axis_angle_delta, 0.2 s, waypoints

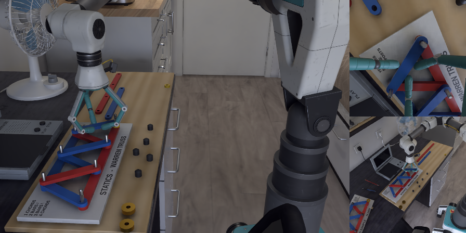R 536 -131 19, 0 0 -100, -28 96 0, 27, tips 0 -24 167, 15 10 167, -15 10 166. Base. Camera 495 778 513, -16 -88 -44, -98 19 0

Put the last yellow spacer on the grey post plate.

position: 0.0 0.0 0.2; rotation: -0.14 -0.17 -0.98 0.5; gripper: 3.1; thumb: 0.0 0.2 0.1; index: 0.3 0.1 0.1; middle: -0.4 0.1 0.1
base: 0.0 0.0 0.0
